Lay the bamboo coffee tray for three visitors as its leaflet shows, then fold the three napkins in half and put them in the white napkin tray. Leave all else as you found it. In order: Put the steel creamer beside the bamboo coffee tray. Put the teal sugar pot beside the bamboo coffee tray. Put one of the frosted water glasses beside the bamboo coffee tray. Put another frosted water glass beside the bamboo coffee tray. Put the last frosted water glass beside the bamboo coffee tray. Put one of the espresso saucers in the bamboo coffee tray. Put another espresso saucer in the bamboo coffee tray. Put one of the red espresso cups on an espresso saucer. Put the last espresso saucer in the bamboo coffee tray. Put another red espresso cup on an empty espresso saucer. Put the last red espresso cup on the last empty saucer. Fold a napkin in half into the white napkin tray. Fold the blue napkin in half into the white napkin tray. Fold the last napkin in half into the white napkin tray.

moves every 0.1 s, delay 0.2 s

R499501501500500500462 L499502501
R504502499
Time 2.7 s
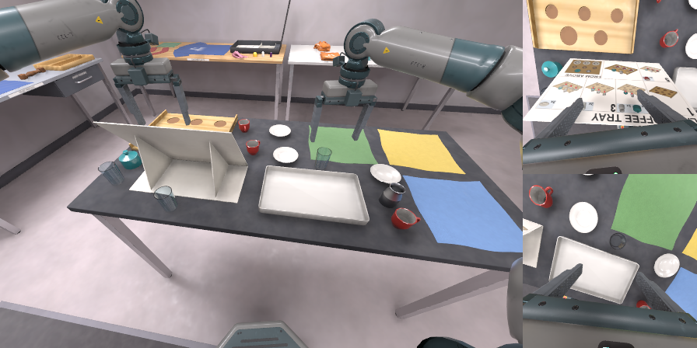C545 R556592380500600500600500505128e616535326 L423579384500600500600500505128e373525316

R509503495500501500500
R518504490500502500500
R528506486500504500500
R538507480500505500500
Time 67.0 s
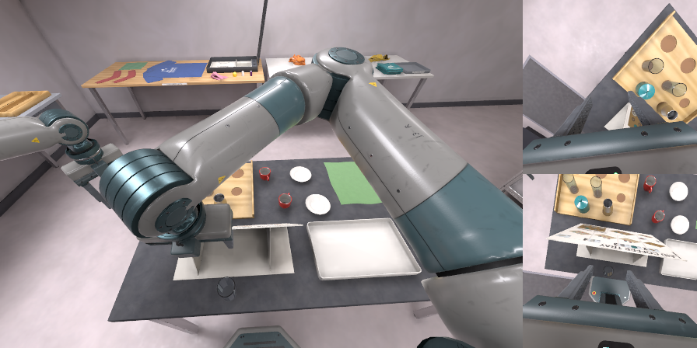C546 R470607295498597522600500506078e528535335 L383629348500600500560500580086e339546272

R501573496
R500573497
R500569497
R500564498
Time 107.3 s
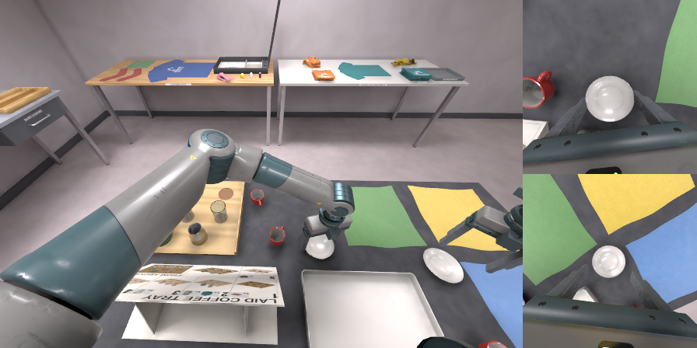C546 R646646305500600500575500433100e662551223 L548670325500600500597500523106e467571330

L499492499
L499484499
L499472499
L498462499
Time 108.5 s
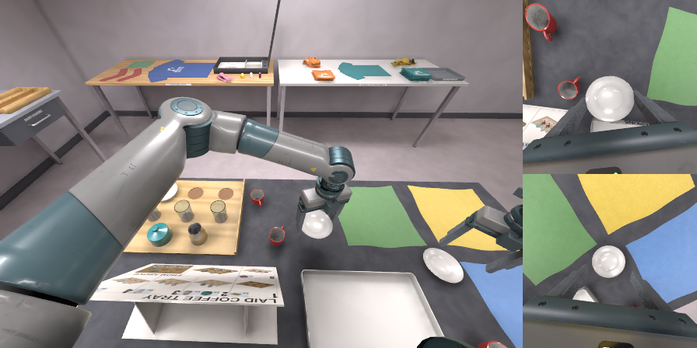C546 R646646305500600500575500433100e662551223 L540644333500600500596500526106e457555334

L453500544500493500500e470500503
L453500544500493501500e472502502
L453500545501493501500e474505501
L453500544501493501500e474506500
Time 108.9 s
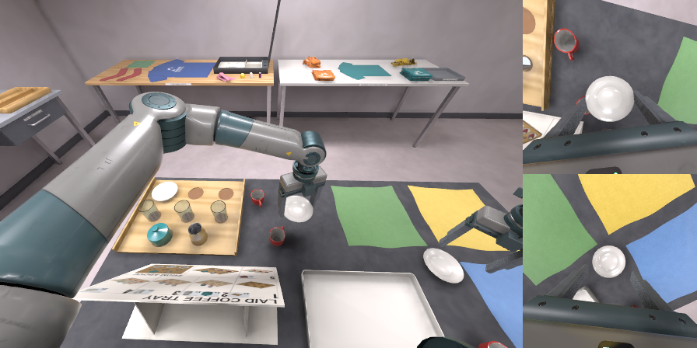C546 R646646305500600500575500433100e662551223 L527644346500600500594500533106e444553335

L452501543501493500500e476506500
L451501542500493500500
L449501540500493500500
L448500537500493500500
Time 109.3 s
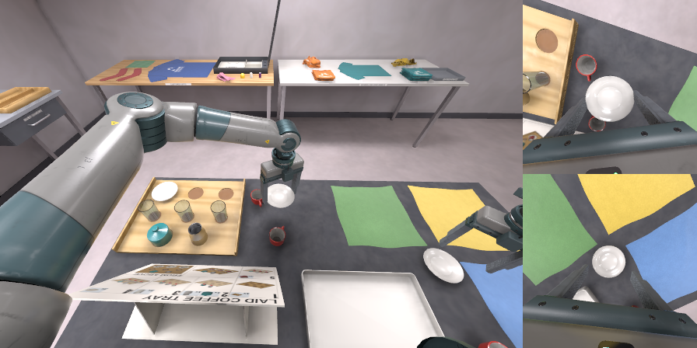C546 R646646305500600500575500433100e662551223 L512644360500600500591500540106e433553336

L445500534501493500500
L443501530501492500500
L441501526501492500500
L439502522500492500500
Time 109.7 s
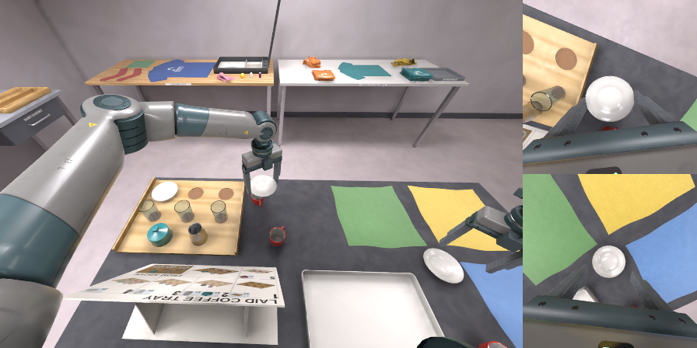C546 R647646305500600500575500433100e662551223 L497644372500600500588500547106e422553335

L438501517500492501500
L436502514500492501500
L436501509500492501500
L435502506500492500500
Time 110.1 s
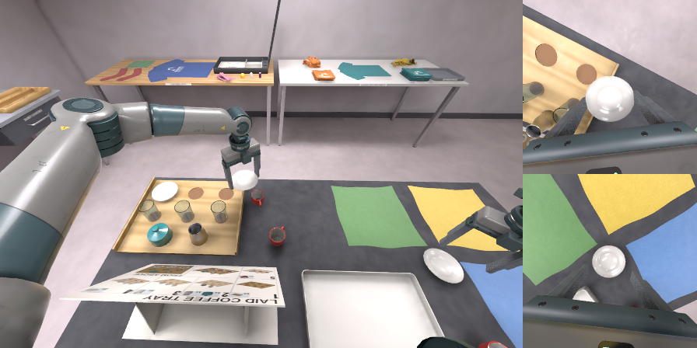C546 R647646305500600500575500433100e662551223 L478645380500600500584500555106e409554332

L435502503500492500500e467500488
L434502501500492500500
L434501500500492500500
L435501500500492500500
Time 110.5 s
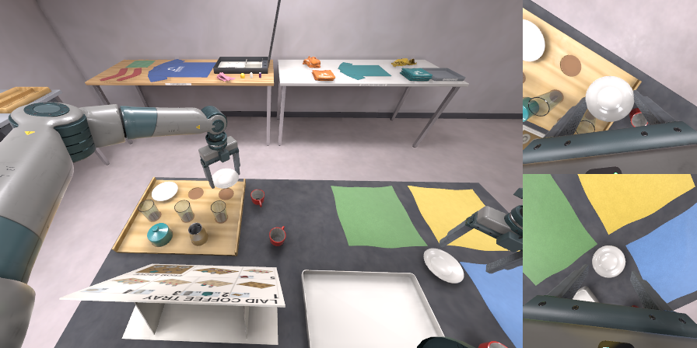C546 R647646305500600500574500433100e662551223 L459645382500600500579500562106e395554328

L435504500500492500500
L437509500500492500500
L446520500500494501500
L457532500500495501500
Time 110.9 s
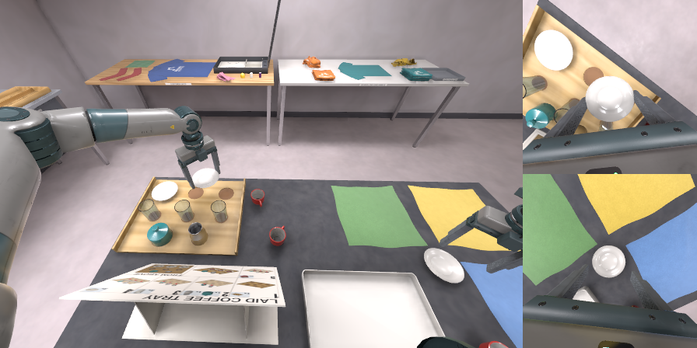C546 R647645305500600500574500433100e662551223 L439646383500600500573500568106e382553321

L473540499
L486541499
L494534499
L498526498
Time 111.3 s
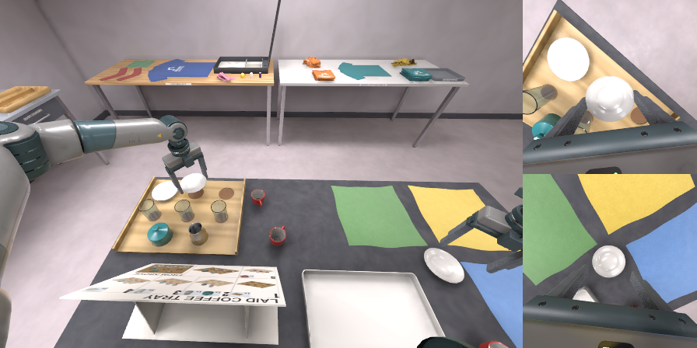C546 R647645305500600500574500433100e662551223 L426655383500600499569501572106e376558317

hold
L499508498
hold
hold
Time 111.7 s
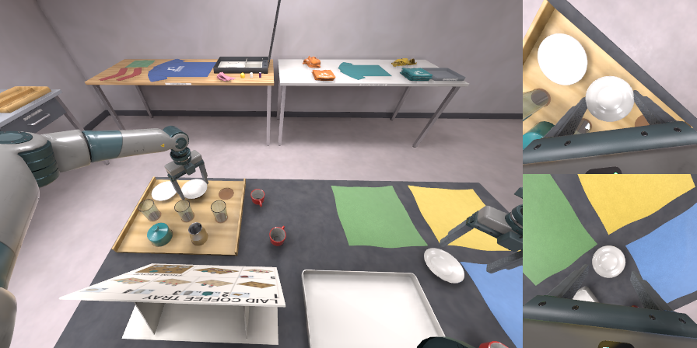C546 R647645305500600500575500433100e662551223 L425663383499600500569501572106e377563317

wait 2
L500503499e513502508
L500506499
L500508499
L500509499
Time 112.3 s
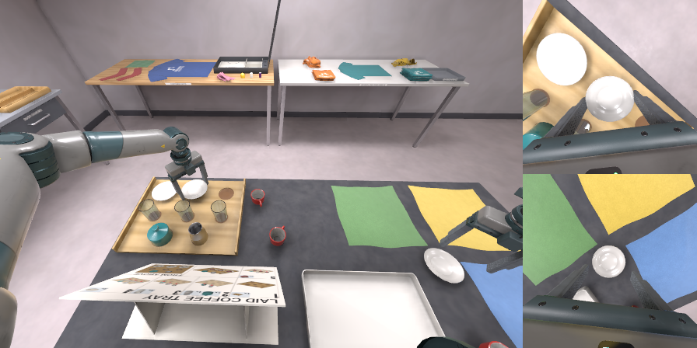C546 R647645305500600500574500433100e662551223 L425663383499600500569501572106e377564317

L499508498
L499507498
hold
hold
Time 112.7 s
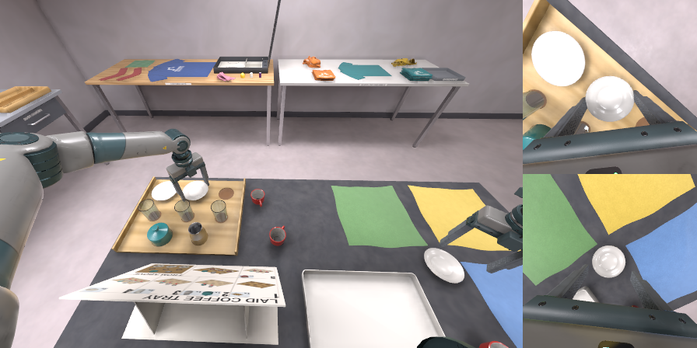C546 R647645305500600500575500433100e662551223 L426666383499600500569501572106e378564318

L499501499
hold
hold
L499501499500500499522
hold
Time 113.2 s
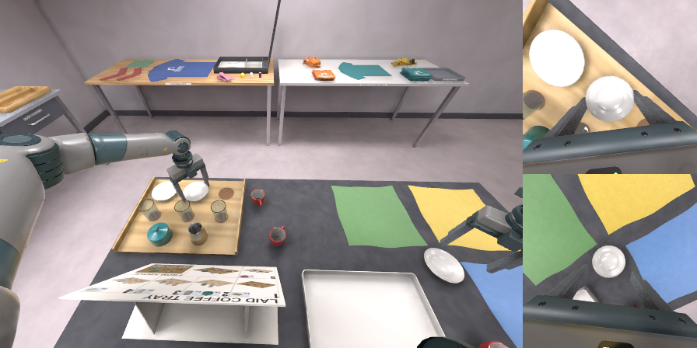C546 R647645305500600500575500433100e662551223 L426667383499600500569501572106e378565318

hold
L499500498
hold
hold
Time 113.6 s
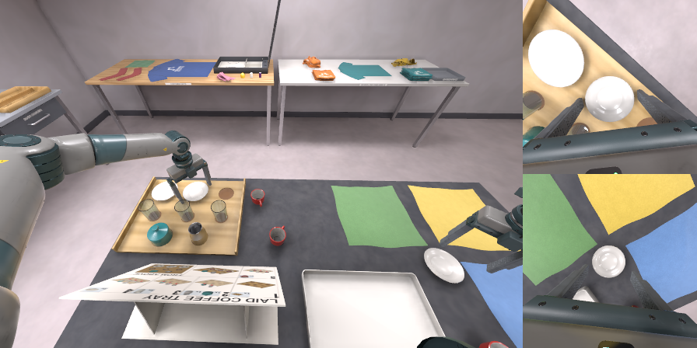C546 R647645305500600500574500433100e662551223 L426667383500600500569500572128e378565318

hold
L499493499
L499484499
L499472499
L499462498
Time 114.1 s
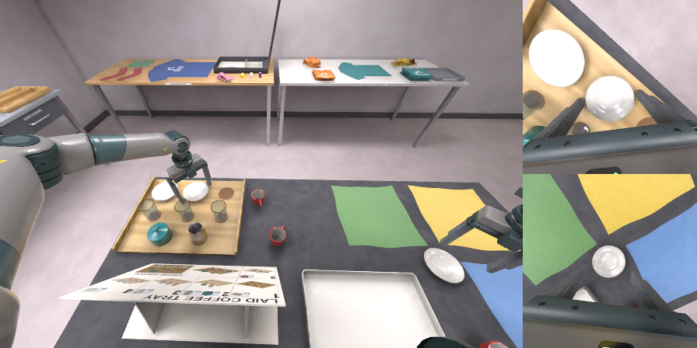C546 R647645305500600500575500433100e662551223 L426666383500600500569500572128e378565318

L499451498
L500442498
L505440494500503500500
L514443489500506500500e507470505
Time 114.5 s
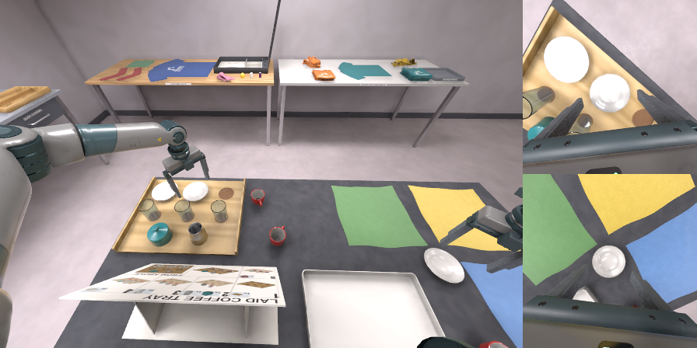C546 R647645305500600500575500433100e662551223 L426655383500600500569500572128e376560317

L525458481500512500500e512476508
L535473476500517500500
L543488470500521500500
L548495468500523500500
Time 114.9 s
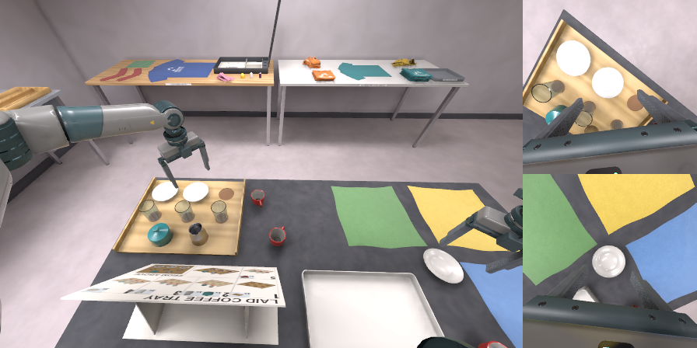C546 R647646305500600500574500433100e662551223 L431639380500600500574500567128e374550316

L551498466500524500500
L551500466500525500500
L551501465500525500500
L551501465499525500500e535499520
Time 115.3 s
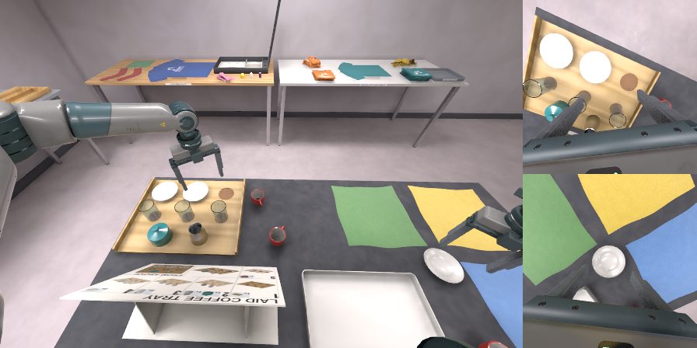C546 R647646305500600500575500433100e662551223 L446636371500600501588500547128e377547318

L551501465499524500500
L551501465499524500500
L552501465500524499500
L551500465500524499500
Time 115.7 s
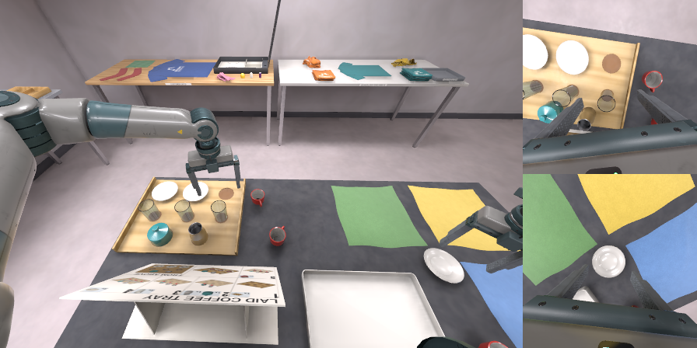C546 R647645305500600500575500433100e662551223 L462636360499600500598500522128e384546322

L551500465500524499500
L551500465500524500500
L551501465500525500500
L551501466500525500500e554502517
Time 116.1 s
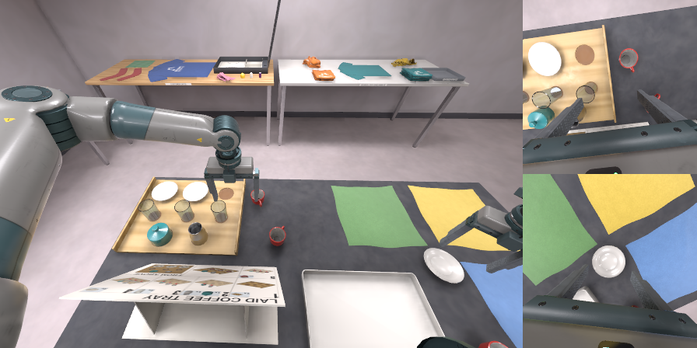C546 R647645305500600500575500433100e662551223 L478636350500600500600500496128e394546327

L551501466500524500500
L551500466500524499500
L548503467500524499500
L544506469499523499500
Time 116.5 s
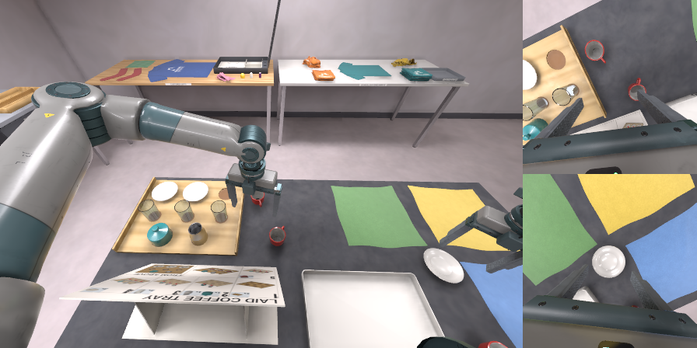C546 R647646305500600500575500433100e662551223 L494637340499600500595501470128e408547332

L537516474499519500500
L529526479500513500500
L519535486500508500500
L510537492
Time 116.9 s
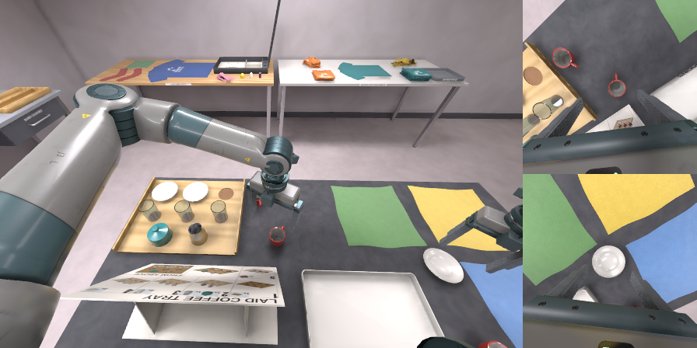C546 R647646305500600500575500433100e662551223 L508639331500600500585500448128e422548335

L503533496
L499526498
L498516499
hold
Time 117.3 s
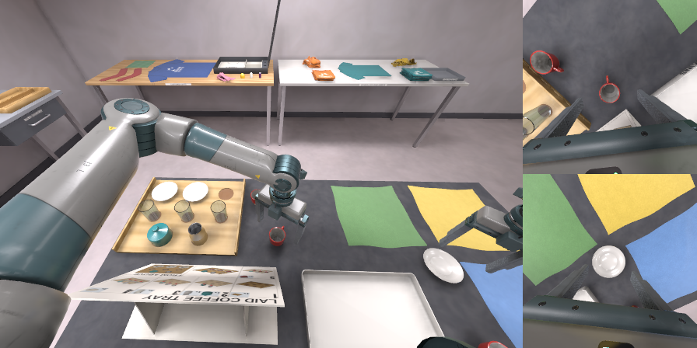C546 R646646305500600500575500433100e662551223 L511650328500600500583500444128e429556336

hold
hold
hold
L499506498500500500494
L499511498
